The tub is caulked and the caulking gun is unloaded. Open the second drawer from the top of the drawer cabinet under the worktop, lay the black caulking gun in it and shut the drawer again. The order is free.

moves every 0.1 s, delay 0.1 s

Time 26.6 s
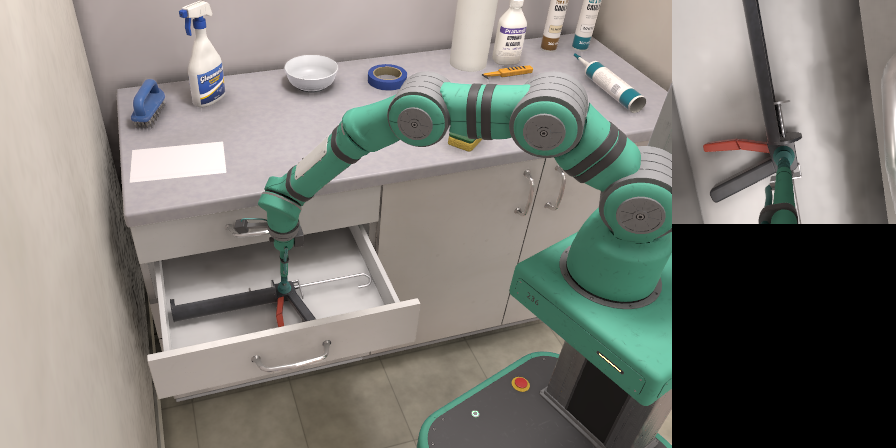C541 R474788517497599512473487595040e540644483

hold
R501493498
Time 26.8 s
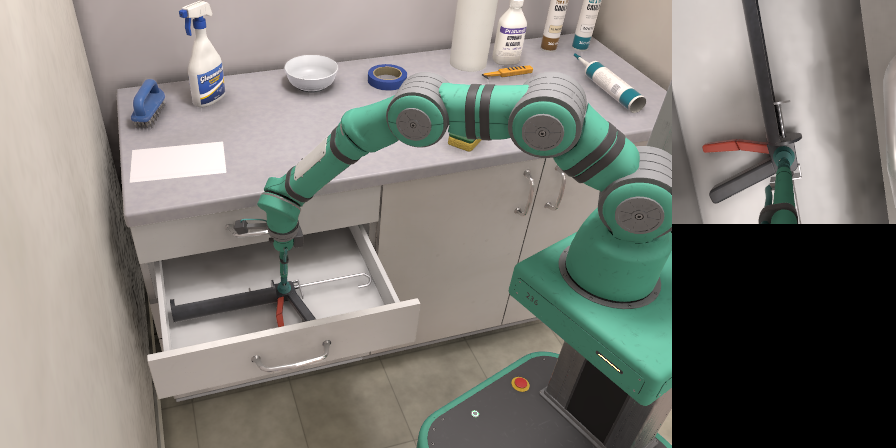C541 R474788517497599512473487595040e540644483

R502484496
R505475492503500501500
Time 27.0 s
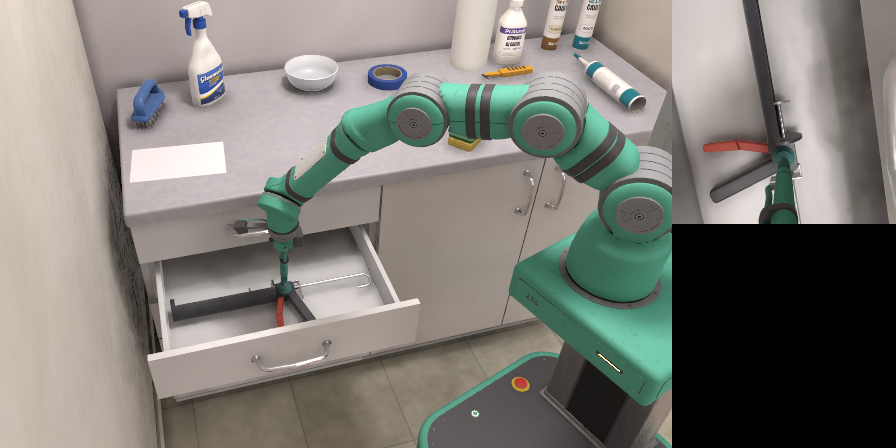C541 R474786516497599512473487595040e541641482

R511471486508500502500
R514472481511500502500
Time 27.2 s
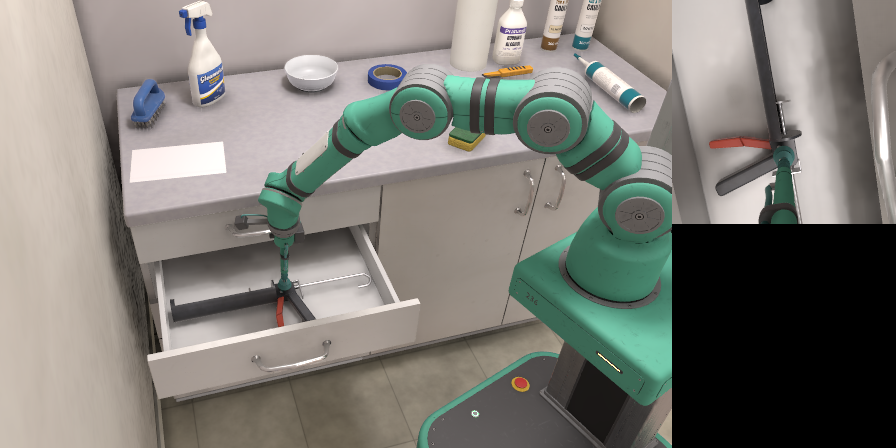C541 R476781514495599516473484595040e543633478

R515477479512500503500
R515482479513500503500
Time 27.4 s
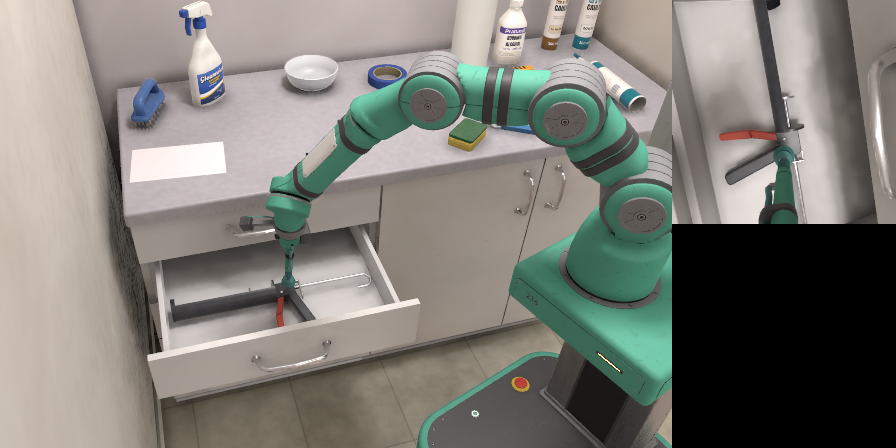C541 R479775510493597524473475593040e546627472

R516484479513500503500
R517485479513500503500
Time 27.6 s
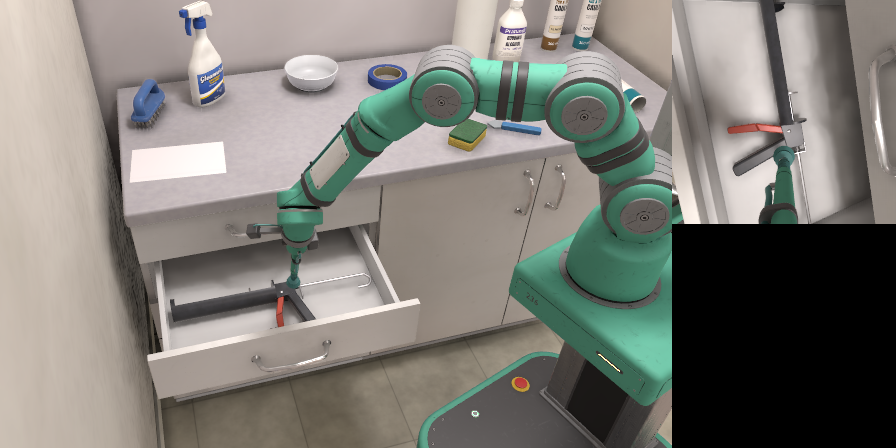C541 R482772505490594534474465590040e549624465

R518485478513500503500
R520485475515501504500
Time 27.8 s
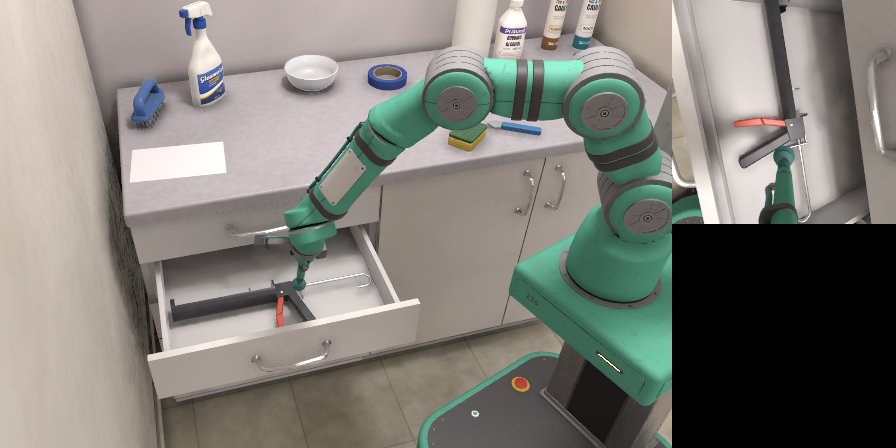C541 R487768499487589545475454585040e553622459

R523486471518501505500
R525488469519500505500
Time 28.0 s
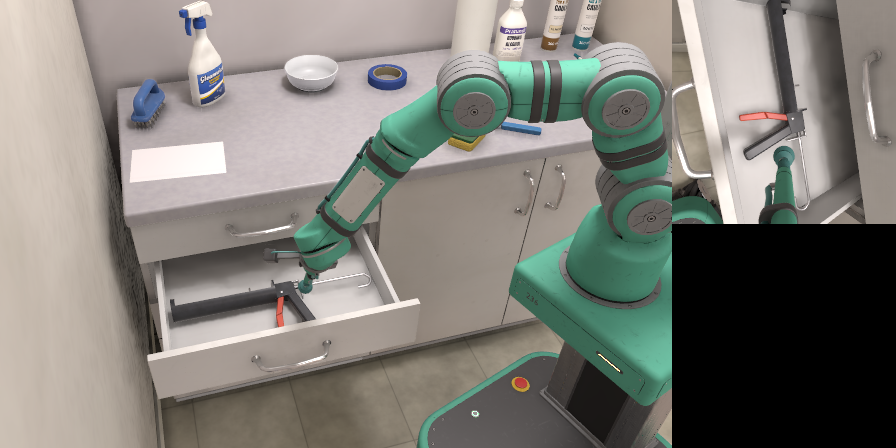C541 R492765493484582556477442578040e557622450

R525491469519500505500
R526495469519500505500
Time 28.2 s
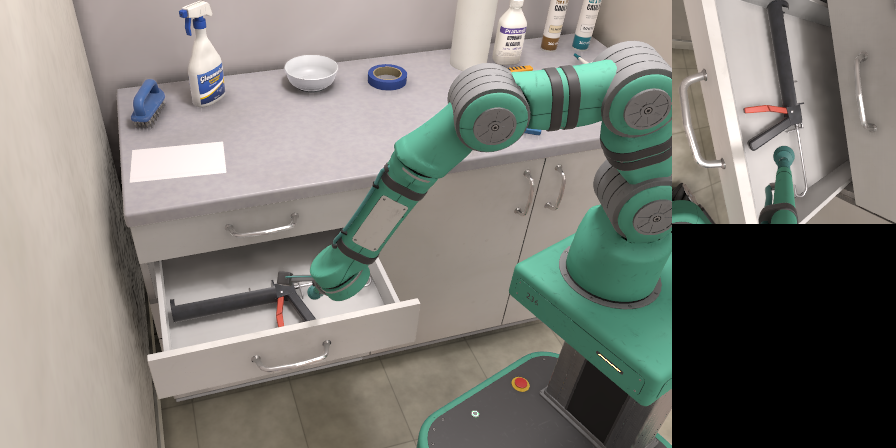C541 R496763488481575564479433572040e560624441

R527498469518500505500
R526502471518500505500
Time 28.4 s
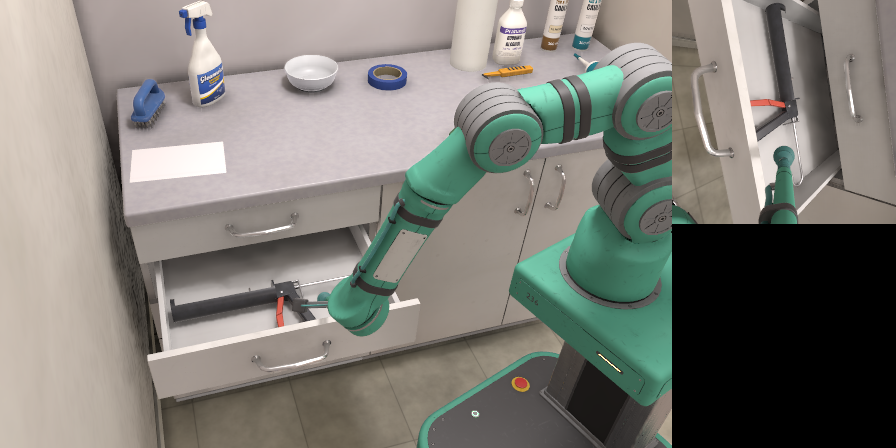C541 R502763481478564574482423561040e561629432

R525507475519500505500
R520514483517500505500
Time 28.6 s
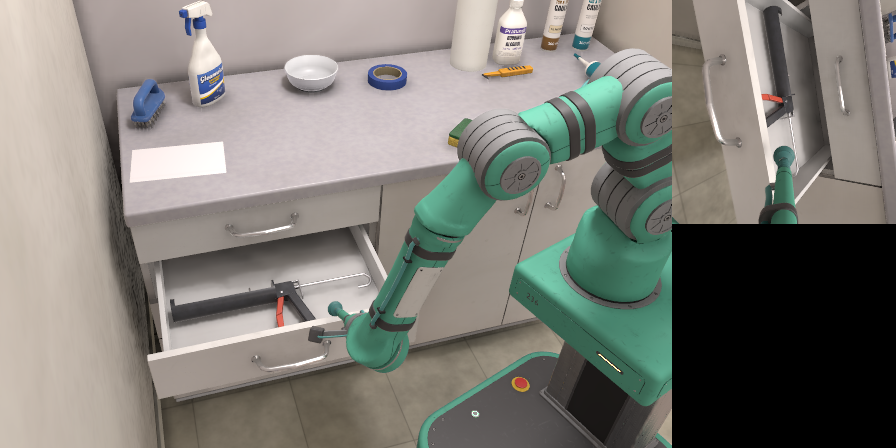C541 R507763475476553582485415550040e561637424

R514519491515500504500
R511522496514500504500
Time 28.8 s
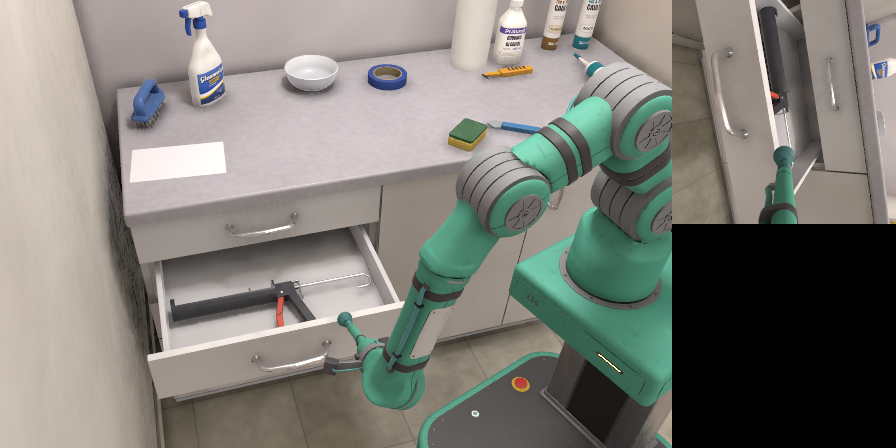C541 R511767472474541588488409539040e560648418

R509522499512500504500
R507521502510500503500
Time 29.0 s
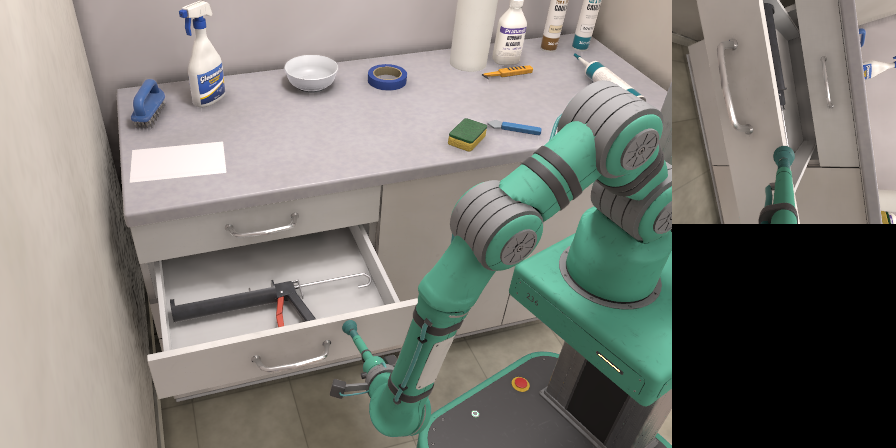C541 R514773471473529592492404527040e559659414

R505520503509500503500
R504519504509499503500
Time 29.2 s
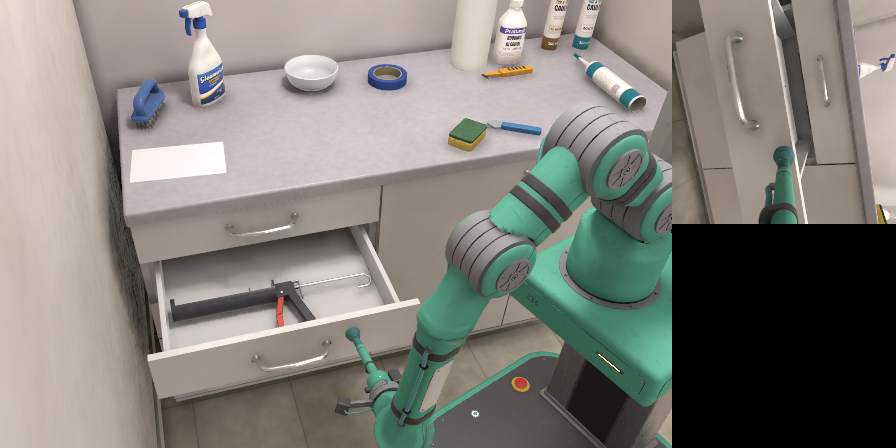C541 R515777472473523594494403522040e559669413

R502516507509499502500
R501513511510499502500
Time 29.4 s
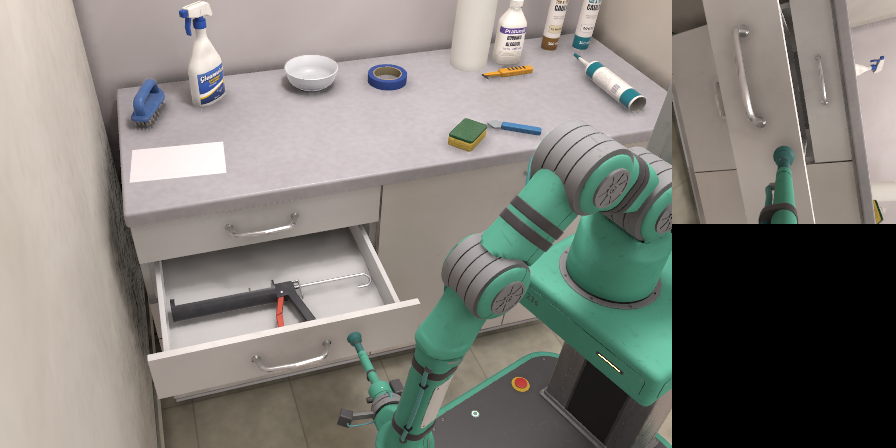C541 R515782473473514595496401513040e559678412

R500510513510499503500
R499506514508499503500e511532515
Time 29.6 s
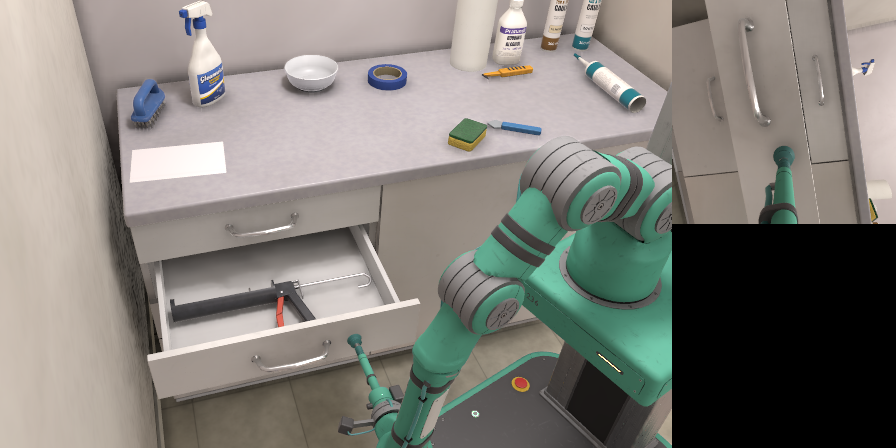C541 R516784475472508596497400507040e558686414

R497502512506500502500
R499499507
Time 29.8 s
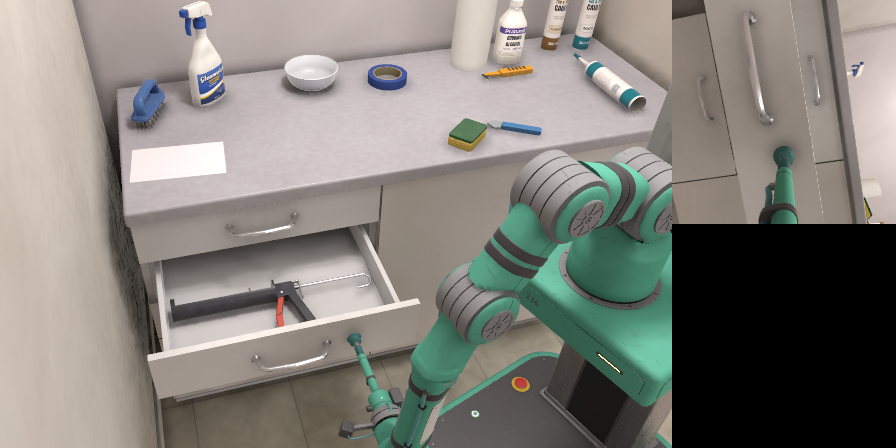C541 R515785478472501596500400501040e561692417

hold
hold
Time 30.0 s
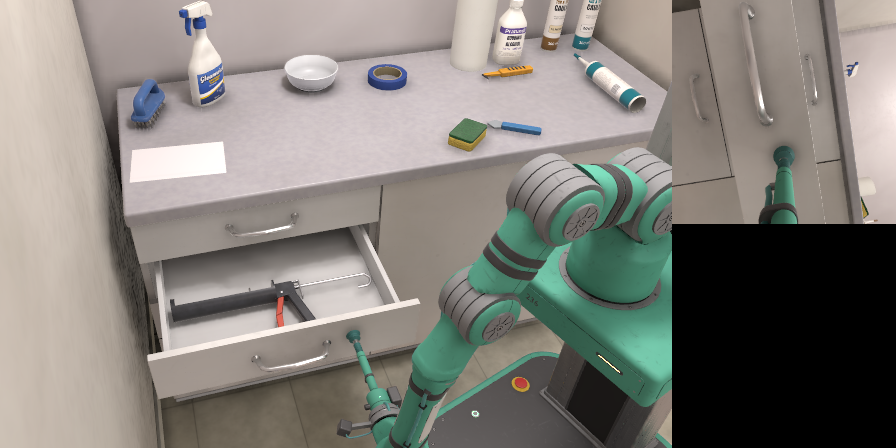C541 R515785479472500596500400500040e561692417

hold
R498499508
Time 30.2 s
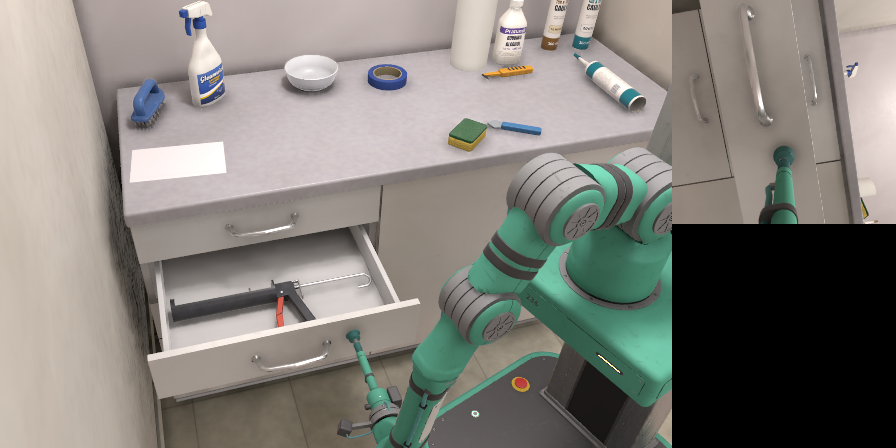C541 R515785479472500596500400500040e561692417

R496499517
R494499525
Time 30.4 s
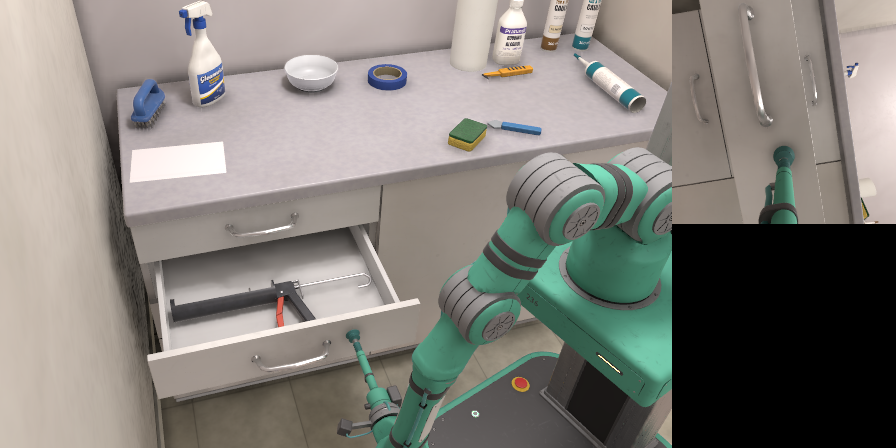C541 R514785482472500596500400500040e560692420

R492499531
R489499540
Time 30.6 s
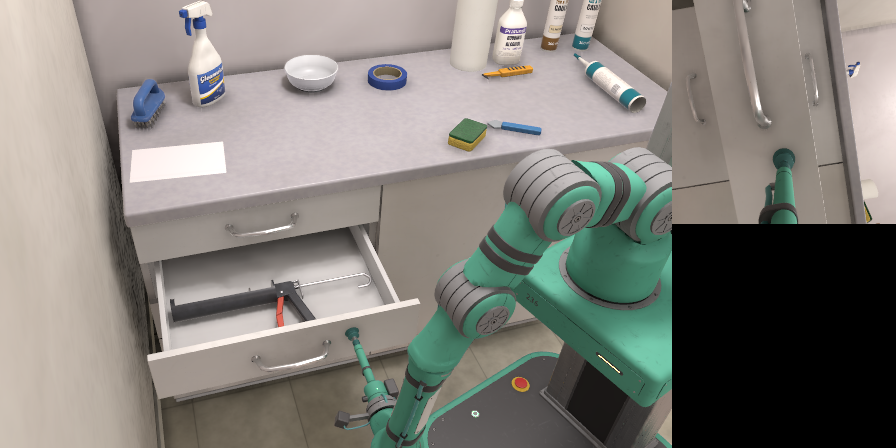C541 R513785486472500596500400500040e558692424

R487499547
R486499550
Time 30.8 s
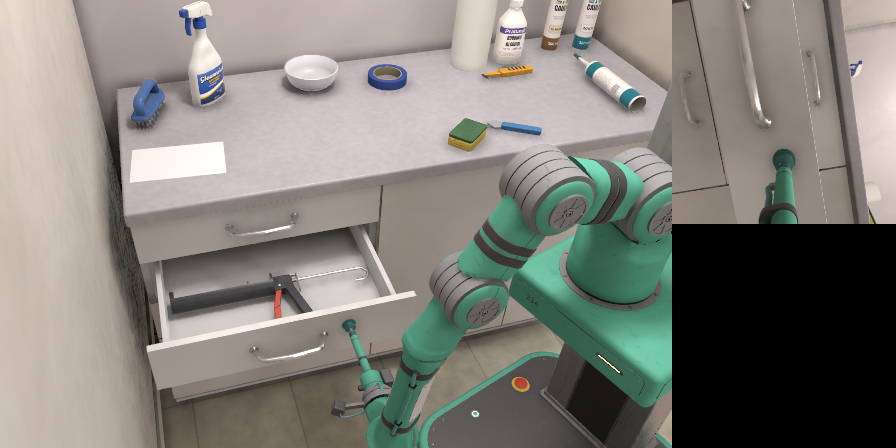C541 R510785495472500596500400500040e556692431

R486499550
R486500550
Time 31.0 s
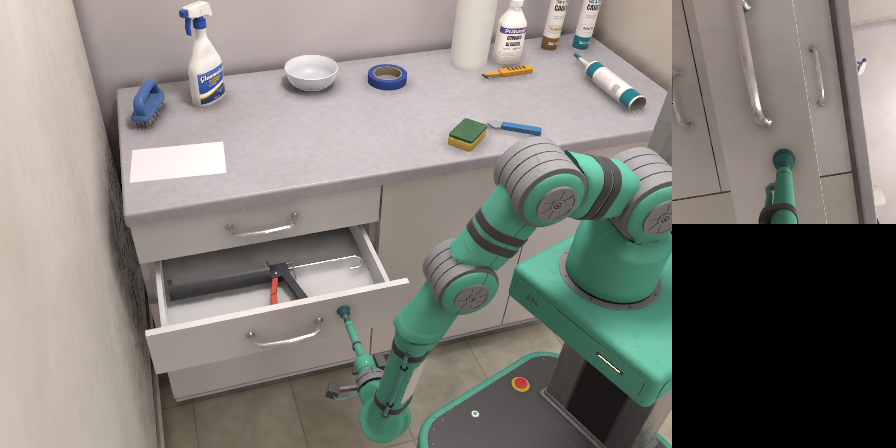C541 R506785508472500596500400500040e554692438

R486499550
R486499550
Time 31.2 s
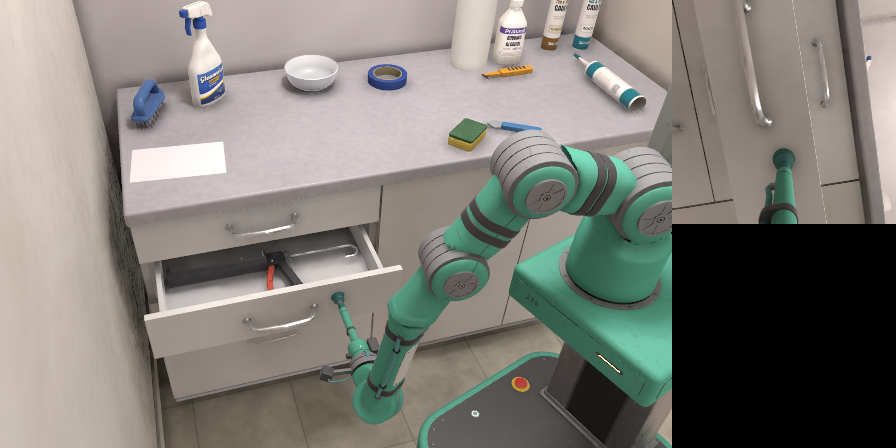C541 R504785515472500596500400500040e553692446

R487499549
R487499547
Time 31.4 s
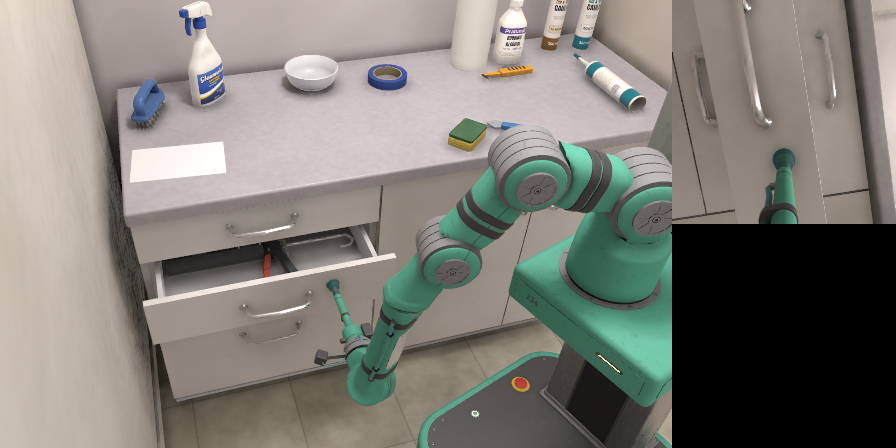C541 R501785526472500596500400500040e552693453

R488499544
R490499537
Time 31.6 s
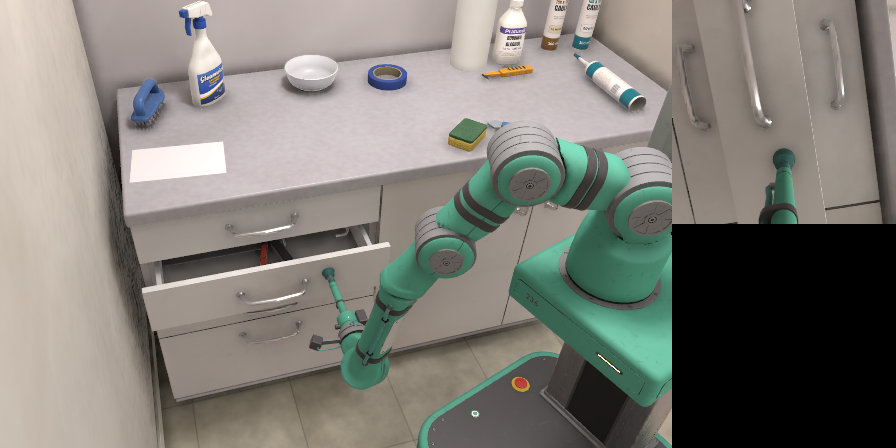C541 R498785535472500596500400500040e552694459

R492499530e506505519
R495499521
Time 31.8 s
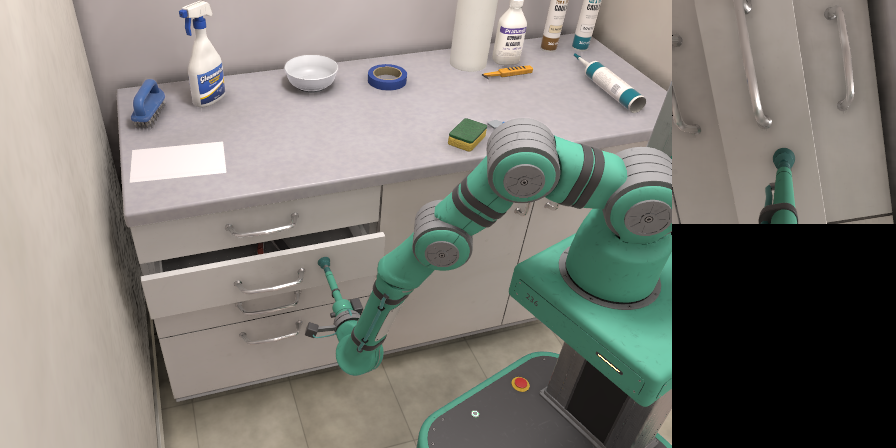C541 R496785543472500596500400500040e553695463

R496499515
R497499513
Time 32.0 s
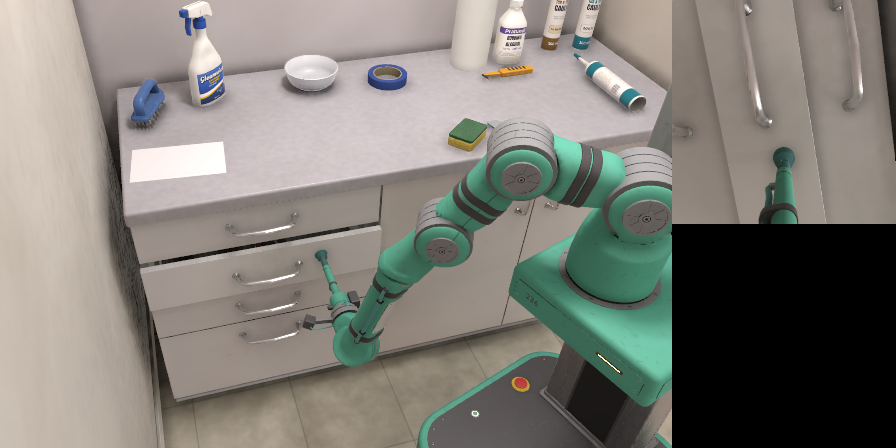C541 R495785547472500596500400500040e553696465

R497499513
R497499513
